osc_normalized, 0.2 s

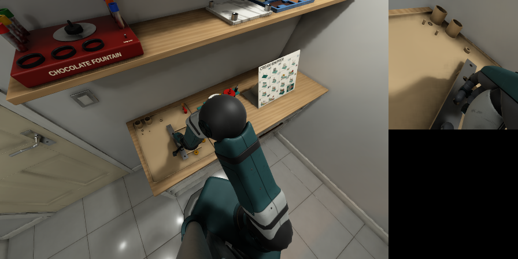R 261 453 18, -8 6 -100, 55 83 0, 23, tips 16 21 106, 17 73 107, 6 44 75. Base. Head 27 59. Camera 0 204 781, 46 24 -86, 46 -89 0

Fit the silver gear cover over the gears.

[0.000, -0.002, -0.017, 0.001, 0.004, -0.006, 0.52, 0.000, 0.000, 0.000, 0.000, 0.000, 0.000, 0.000, 0.000, 0.000, 0.000, 0.000, 0.000, 0.000, 0.000]
